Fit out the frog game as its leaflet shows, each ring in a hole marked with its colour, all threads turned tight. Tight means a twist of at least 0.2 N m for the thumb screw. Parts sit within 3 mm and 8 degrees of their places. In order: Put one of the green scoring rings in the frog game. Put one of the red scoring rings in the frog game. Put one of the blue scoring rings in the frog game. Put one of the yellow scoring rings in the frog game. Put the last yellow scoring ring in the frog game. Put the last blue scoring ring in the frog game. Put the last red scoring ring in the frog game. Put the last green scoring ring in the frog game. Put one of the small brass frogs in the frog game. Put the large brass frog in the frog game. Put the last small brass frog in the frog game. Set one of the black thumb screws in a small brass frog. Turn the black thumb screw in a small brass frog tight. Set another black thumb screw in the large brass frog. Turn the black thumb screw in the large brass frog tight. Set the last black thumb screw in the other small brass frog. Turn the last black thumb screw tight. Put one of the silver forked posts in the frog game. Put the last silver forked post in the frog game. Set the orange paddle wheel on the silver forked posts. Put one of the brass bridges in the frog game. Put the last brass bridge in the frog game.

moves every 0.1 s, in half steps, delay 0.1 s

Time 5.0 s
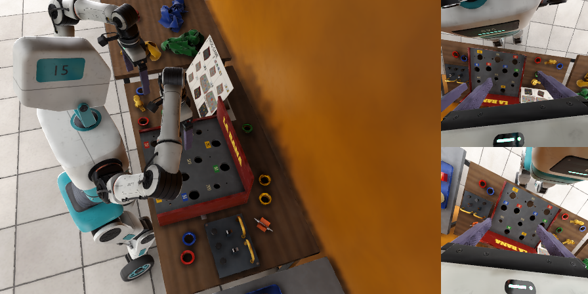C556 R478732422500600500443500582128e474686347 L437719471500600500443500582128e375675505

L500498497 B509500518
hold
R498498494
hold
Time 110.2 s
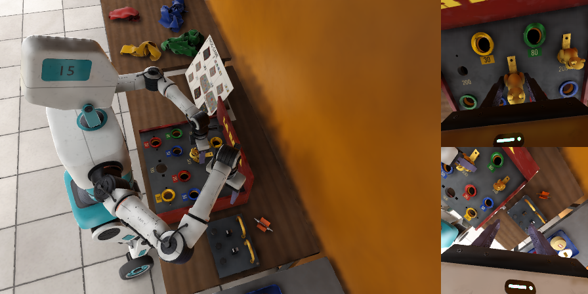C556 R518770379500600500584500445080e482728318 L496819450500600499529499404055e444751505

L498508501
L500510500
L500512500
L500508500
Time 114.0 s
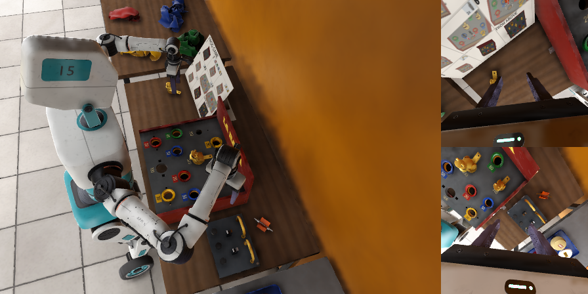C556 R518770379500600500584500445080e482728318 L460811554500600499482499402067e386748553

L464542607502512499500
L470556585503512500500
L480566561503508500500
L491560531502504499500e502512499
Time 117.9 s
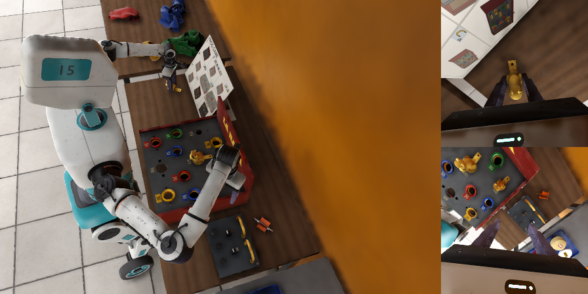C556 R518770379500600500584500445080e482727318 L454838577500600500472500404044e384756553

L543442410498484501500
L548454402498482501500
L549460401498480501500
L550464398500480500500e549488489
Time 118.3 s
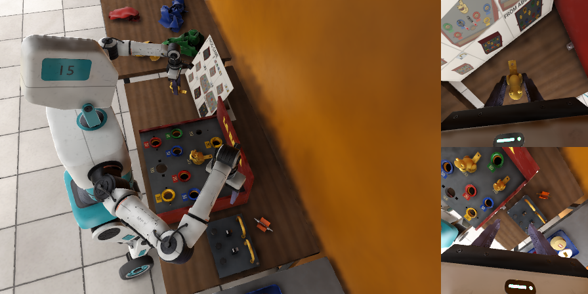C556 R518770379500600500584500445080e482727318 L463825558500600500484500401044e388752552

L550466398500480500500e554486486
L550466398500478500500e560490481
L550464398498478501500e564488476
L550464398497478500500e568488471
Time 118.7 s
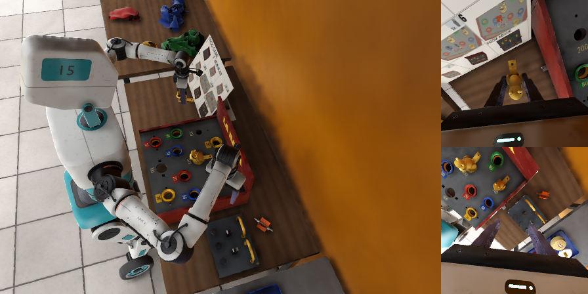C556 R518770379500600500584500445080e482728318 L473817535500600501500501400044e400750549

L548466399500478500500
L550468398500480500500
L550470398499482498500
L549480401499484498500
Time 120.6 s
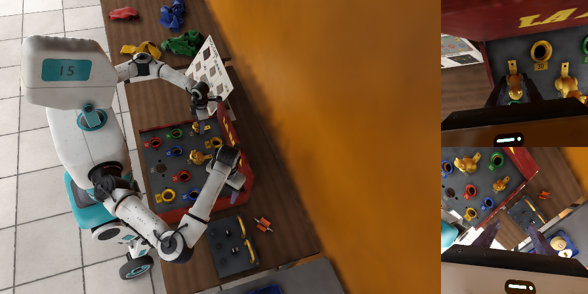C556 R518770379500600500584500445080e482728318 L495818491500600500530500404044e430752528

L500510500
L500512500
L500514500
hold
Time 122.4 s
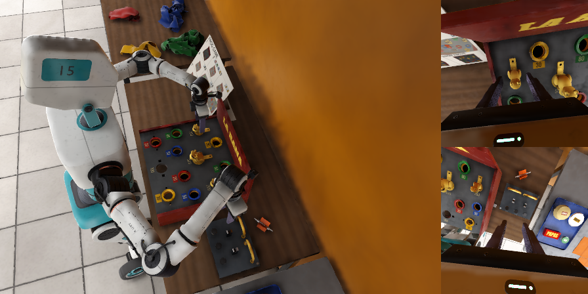C556 R521765355500600501543501410044e472730308 L494809491501600500530499404077e429747529

R507606434497568500500 L447432550500510500500
R507614451499568498500 L429438563498512501500
R504620468499568498500 L421448572500514503500e422472556
R502624482499566498500 L418456574501516502500e414466552
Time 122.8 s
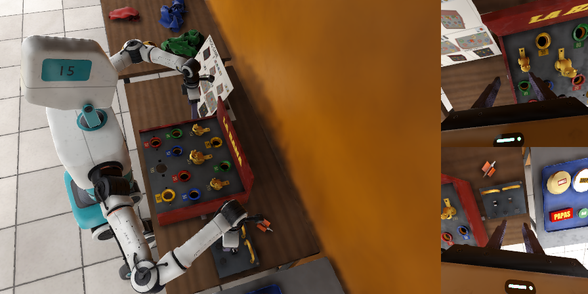C556 R523788339499600500491500400044e463744301 L483793501501600500522500403080e419741538

R503626493499562498500 L416462575501516502500e406474548
R500626500500556500500 L416464575500516503500
R498616501502546499500 L417464577500516503500e405480532
R500600500500536497500 L417462577500516503500e404480524
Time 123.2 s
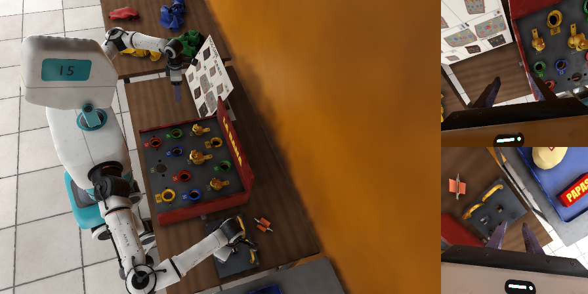C556 R523816337499600500446499416044e459748299 L465784518501600500511500401080e399735549

R501574502500520497500 L416462575500514503500e407490518
R501548502499508498500 L418464574500514503500
R500522500 L425466566500512503500
R500506500 L435470557501508502500
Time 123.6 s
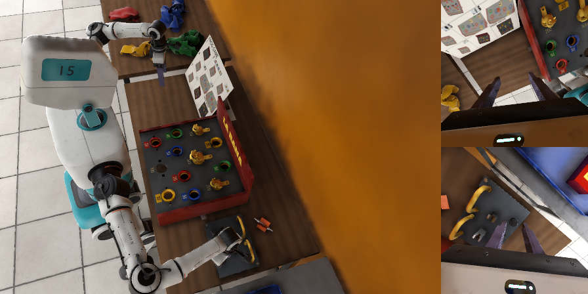C556 R523834337499600500432499427044e461747300 L447775535501600500499500400080e378733553

L452480542501504502500
L471488528501502502500
L488494514501502502500
hold
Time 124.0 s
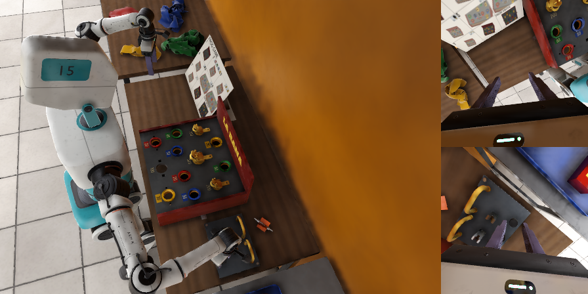C556 R523834337500600499432499427044e461747300 L436771544500600500495500400080e368734554

L498500501
L500500500
L500500500
hold
R500502500
R502514503
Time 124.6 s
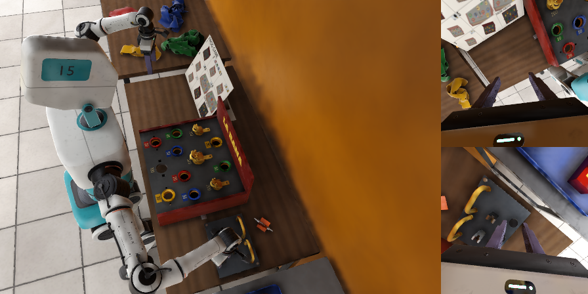C556 R523834337500600499432500427044e461747300 L436770545500600500494500400080e368734554

R504526505503500500500
R502526503
R500520500500500500500
R498512501
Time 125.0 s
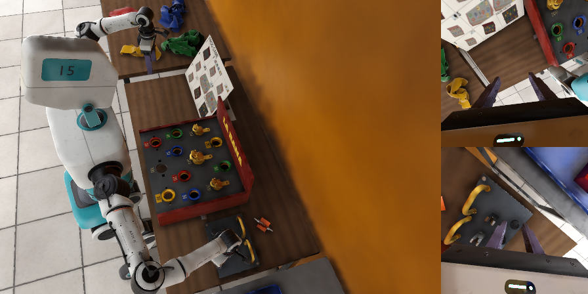C556 R523839338499600500432500427044e463746301 L436770545500600500494500400080e368734554

hold
R500500500
R500498500500500500460
R500500500500500500460
R500500500500500500460
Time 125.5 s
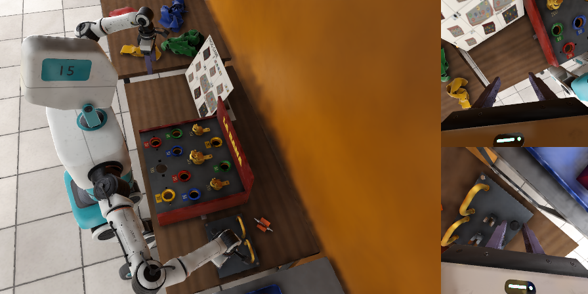C556 R523840338500600500432500427044e463746301 L436770545500600500494500400080e368734554

hold
R500500500500500500468
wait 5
R500494500
R500488500
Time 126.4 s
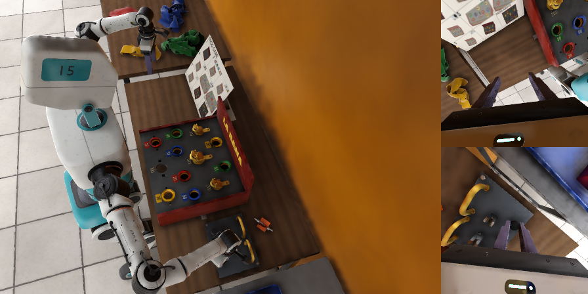C556 R523840338500600500432500427025e463746301 L436770545500600500494500400080e368734554

R500482500
R500478500
R500466500500494500500
R500452500500486500500
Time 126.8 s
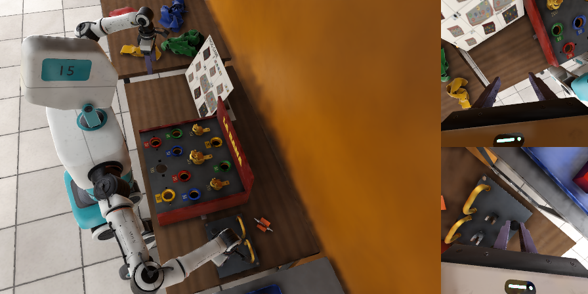C556 R523836338500600500432500427025e462747300 L436770545500600500494500400080e368734554

R501424502500470500500
R501400504500454500500
R498390518500442500500
R494392536498434501500
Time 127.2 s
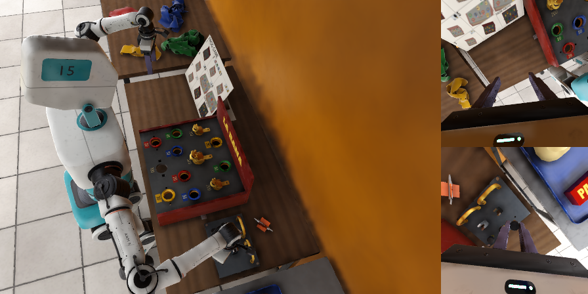C556 R523820338501600501450501413025e459748299 L436770545500600500494500400080e368734554

R492406560498428501500
R491424583500424503500
R488450600501420502500
R486472611501418502500
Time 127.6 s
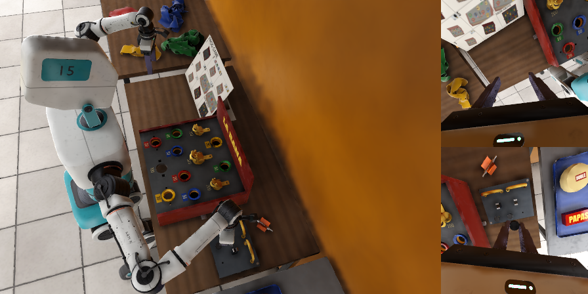C556 R522800351500600500502500400025e465743302 L436770545500600500494500400080e368734554

R484488615500416500500
R486496614502414499500
R486500611503414500500
R487498608503416500500
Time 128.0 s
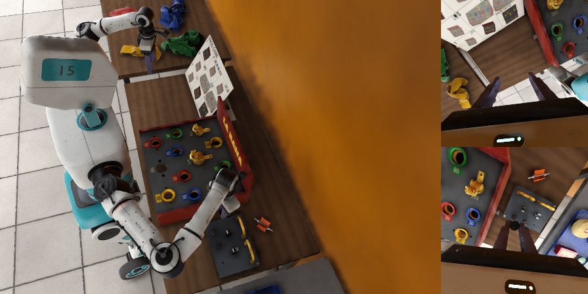C556 R518796378500600499568499427025e482733316 L436770545500600500494500400080e368734554

R485498607503416500500
R485498607503414500500
R487498605501414502500
R487498605502414499500e540482587
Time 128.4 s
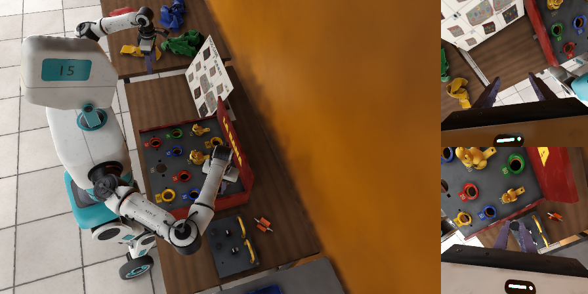C556 R516795399500600500597500476025e491729329 L436770545500600500494500400080e368734554

R487500605502414499500e534486589
R485498607503414500500e528490591
R485498607503416500500
R487498608502416499500
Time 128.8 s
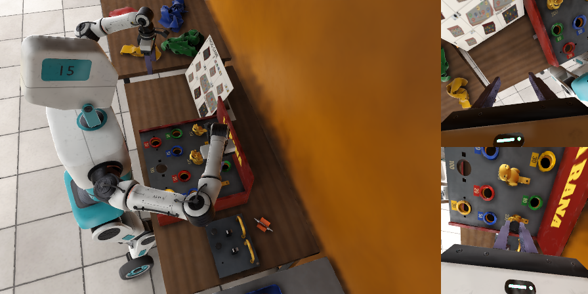C556 R513795423499600500591501541025e499726349 L436770545500600500494500400080e368734554

R486498611502414499500
R486498614502414499500
R485498617502414499500
R485498619502416499500
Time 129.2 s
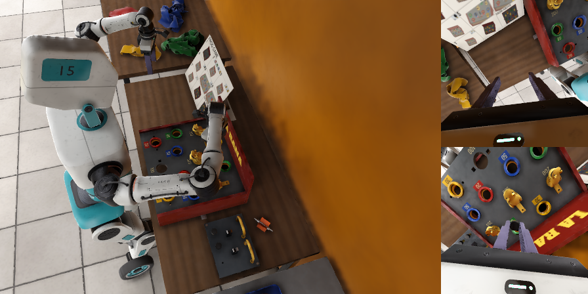C556 R510795447499600500547501588025e502727373 L436770545500600500494500400080e368734554

R486500621502420499500
R488504620503424498500
R487512615503430498500
R487524608503438498500
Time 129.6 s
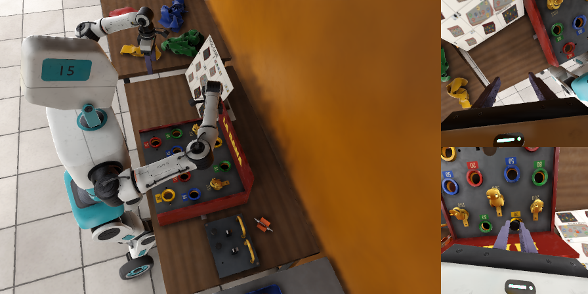C556 R506795474499600499487500599025e496730400 L436770545500600500494500400080e368734554

R491544583503450498500
R497556554502462496500
R503552525500478497500
R505540506
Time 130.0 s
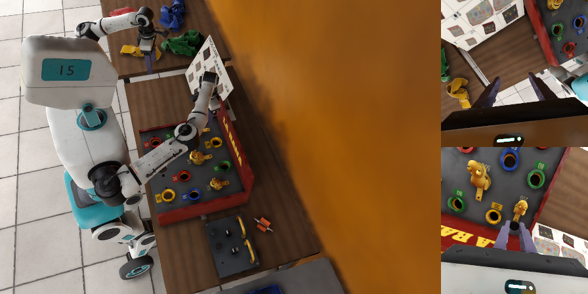C556 R504804492499600500450500586025e484737420 L436770545500600500494500400080e368734554

R504522499
hold
hold
hold
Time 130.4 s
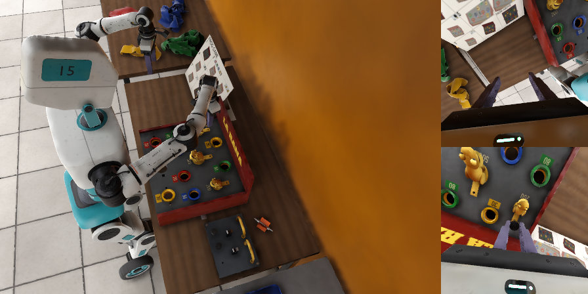C556 R504809493500600500447500585025e483740421 L436770545500600500494500400080e368734554

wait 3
R501512502502500499500
R502524503
R501524502
R501518502
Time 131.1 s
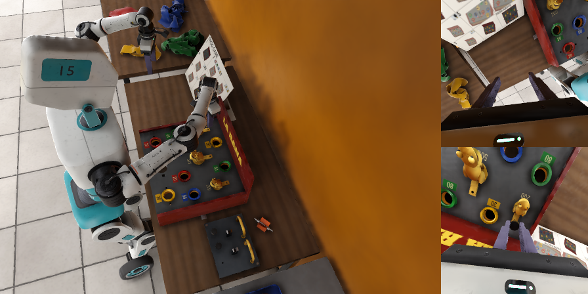C556 R504812494500600500447500585025e483741421 L436770545500600500494500400080e368734554

R500514500
R500512500
R500510500
R500510500
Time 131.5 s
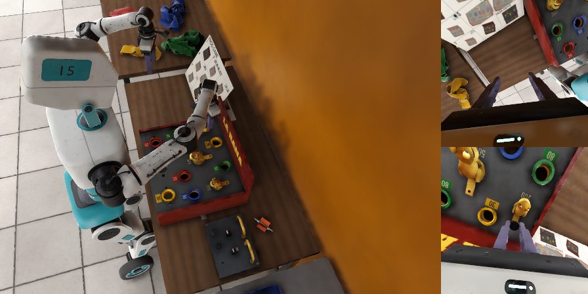C556 R505815494500600501447500585025e483743421 L436770545500600500494500400080e368734554

hold
hold
hold
R499500498500544500500
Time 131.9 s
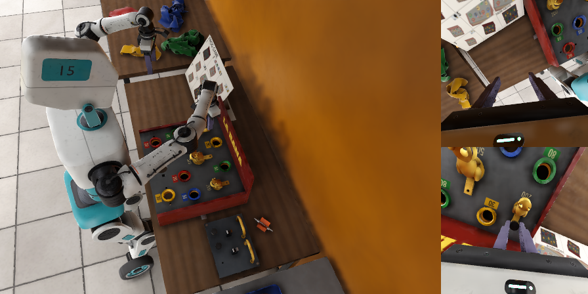C556 R505816494500600501447499585025e483744421 L436770545500600500494500400080e368734554

R499500498501590502500
R497500500501606502500
R497500500500608503500
R497500500501608502500
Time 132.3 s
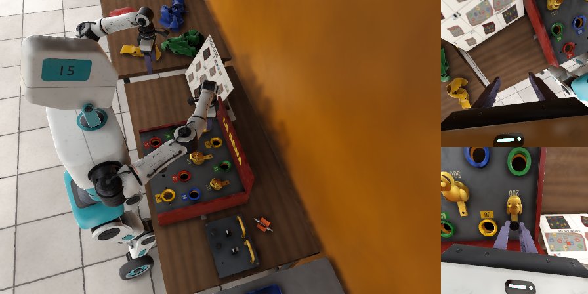C556 R505816494501600501497499600025e483743421 L436770545500600500494500400080e368734554

R497500500501606502500
R498500501501606502500
R498500501501606502500e498492501 Le500500500
R498500501501606502500
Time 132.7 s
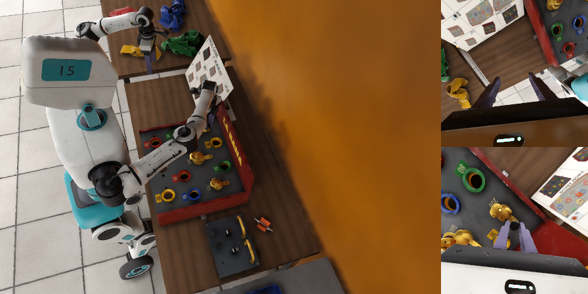C556 R505816494501600500571499570025e483743421 L436770545500600500494500400080e368734554

R498500501501606502500
R500500503501606502500
R500500503501606502500
R500500503501606502500
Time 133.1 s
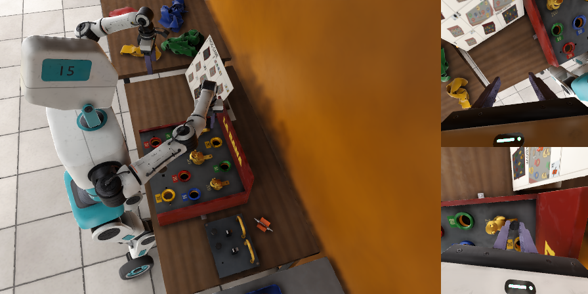C556 R504816493500600500600500497025e483742422 L436770545500600500494500400080e368734554

R501500502501606502500
R501500502503606500500
R501500502503608500500
R501500502501608502500
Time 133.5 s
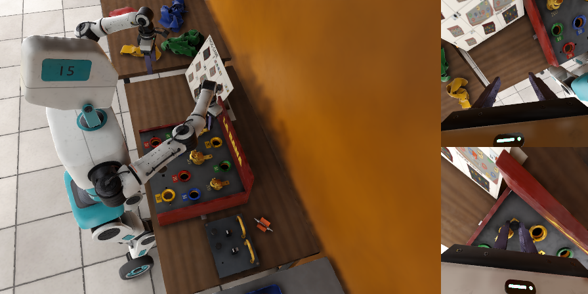C556 R504816494500600500567500426025e483742422 L436770545500600500494500400080e368734554

R501500502501606502500
R503500500503606500500
R503498500503606500500
R503498500501606502500
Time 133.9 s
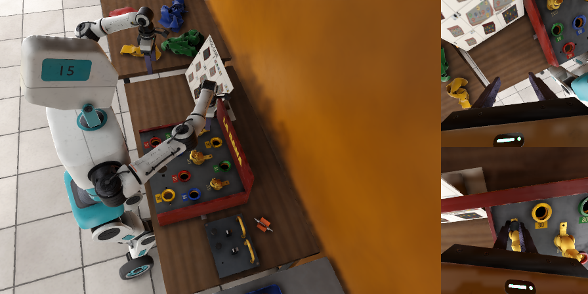C556 R504816494500600500492500400025e483741422 L436770545500600500494500400080e368734554

R503498500500606500500
R502498499500606500500
R502498499500606500500
R502498499500608500500
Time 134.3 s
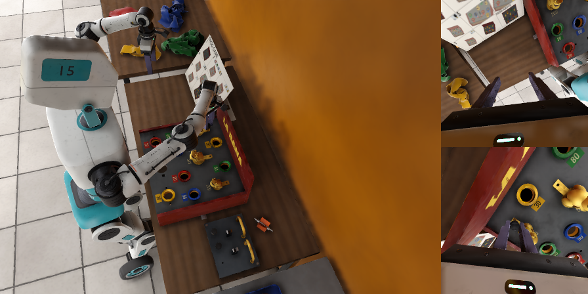C556 R504817494500600501422500437025e483741422 L436770545500600500494500400080e368734554

R502498499500600500500
R500498497500560500500
R500498497500520500500
hold
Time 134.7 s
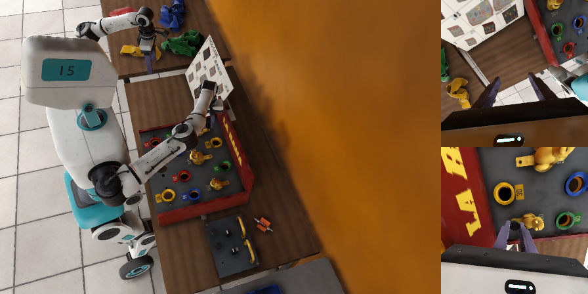C556 R504817494500600501400500500025e483740422 L436770545500600500494500400080e368734554

hold
R500498497498500501510
R500498497498500501507
hold
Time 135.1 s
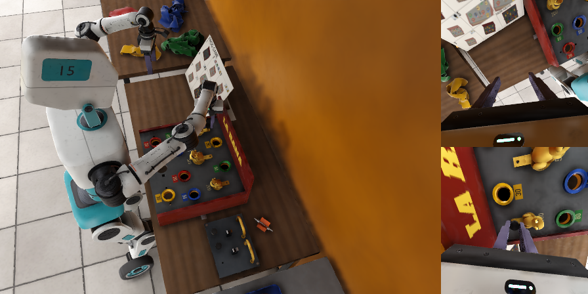C556 R504817494500600501400500501025e483740422 L436770545500600500494500400080e368734554

hold
hold
hold
hold
hold
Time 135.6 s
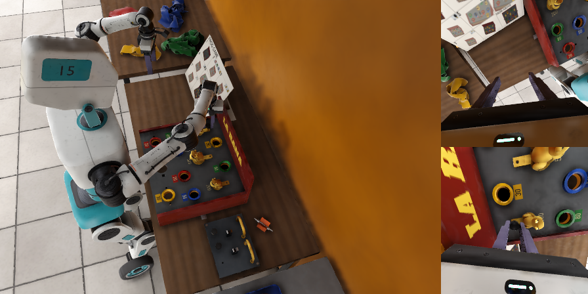C556 R505816494500600501400500501032e483740422 L436770545500600500494500400080e368734554

R498500501500474500500
R498500501500430500500
R497500500500402500500
R500502500500394500500
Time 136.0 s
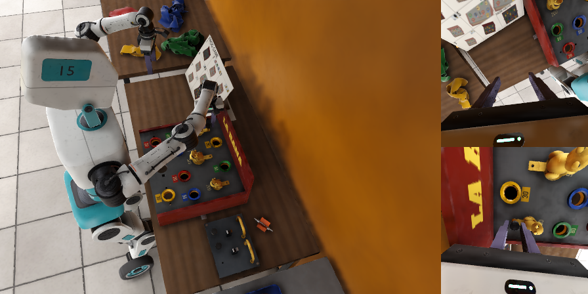C556 R504816494500600501409500458032e483740422 L436770545500600500494500400080e368734554

R500502500499392498500
R498500501500392497500
R498500501502392499500
R502500499500392500500
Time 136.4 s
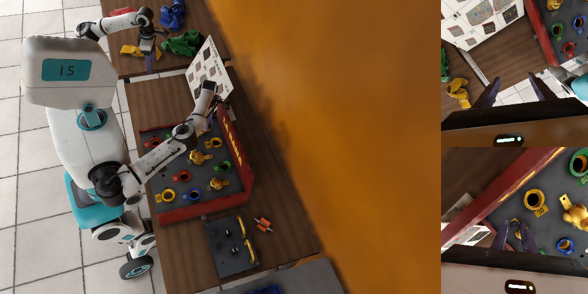C556 R504816494500600501469501405032e483741422 L436770545500600500494500400080e368734554

R502500499499392498500
R498500501500394500500
R500500500500394500500
R500500500502392499500
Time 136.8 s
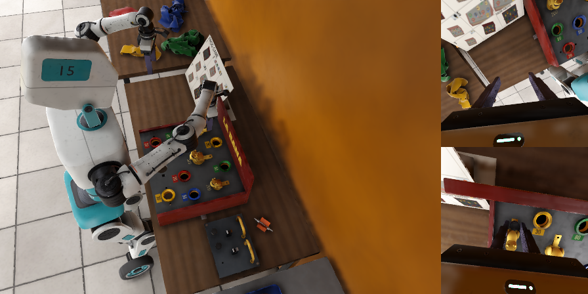C556 R504816494500600500539501408032e483742422 L436770545500600500494500400080e368734554

R500500500502392499500
R500500500499392498500
R500500500499392498500
R500500500500394500500
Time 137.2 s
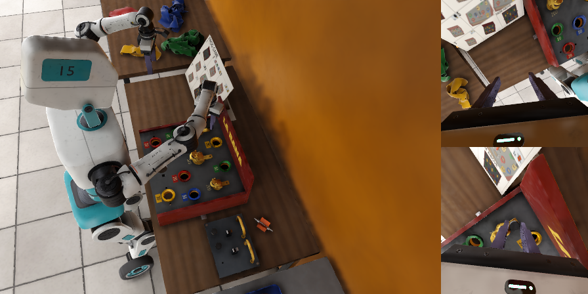C556 R504816494500600500594500467032e483742421 L436770545500600500494500400080e368734554

R500500500500394500500
R500500500500392500500
R500500500500392500500
R500500500500392500500
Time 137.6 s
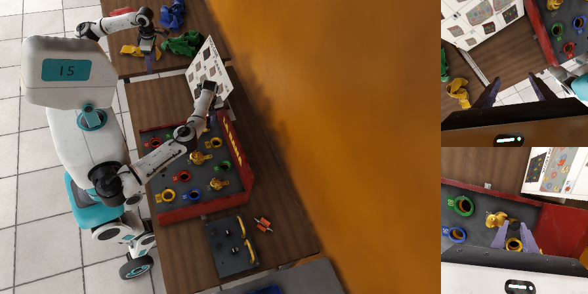C556 R504816494500600501589500546032e483743421 L436770545500600500494500400080e368734554

R502500499500392497500
R500500500500392497500
R500498500500394500500
R500500500498394501500
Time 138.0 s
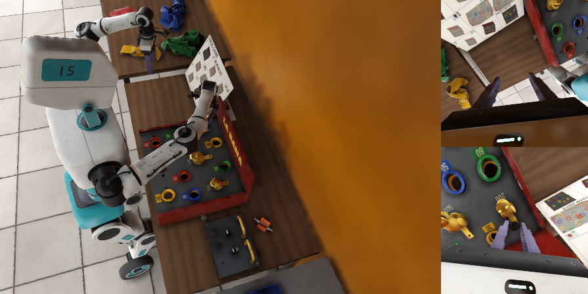C556 R504816494500600501526499597032e484743421 L436770545500600500494500400080e368734554

R500500500499392498500
R500500500500392497500
R500500500500392500500
R500500500500392500500
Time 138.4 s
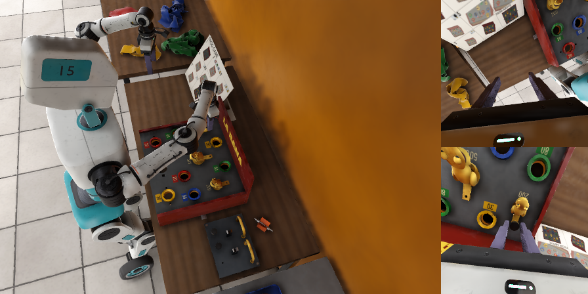C556 R505816494500600501447499585032e484744421 L436770545500600500494500400080e368734554

R498500501500418500468
R500500500499462498500
hold
R500500500500500500500
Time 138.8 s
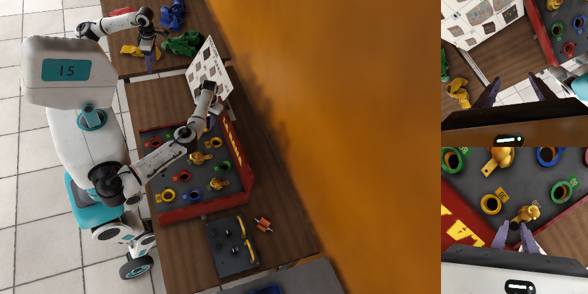C556 R504816494500600501414500551030e483744421 L436770545500600500494500400080e368734554

hold
hold
R500500500500524500500
R500500500501568502500
R500500500501598502500
